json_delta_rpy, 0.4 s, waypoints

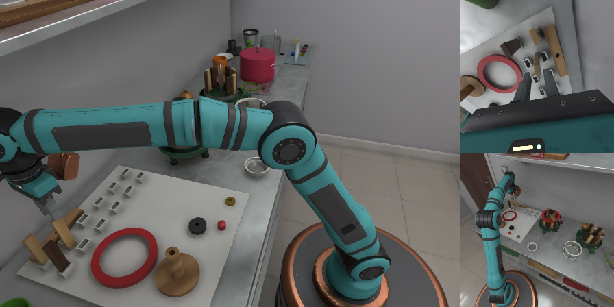R 914 -130 973, 0 0 -100, 74 -67 0, 25. Base. Camera 600 414 1499, -18 -76 -62, -97 25 -2

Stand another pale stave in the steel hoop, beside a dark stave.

{"arm": {"position": {"x": -0.2, "y": 0.1, "z": -39.6}, "rotation": {"roll": 0.0, "pitch": 0.0, "yaw": -0.5}}, "base": {"forward": 0.2, "left": -0.2, "turn_left": 0.0}}
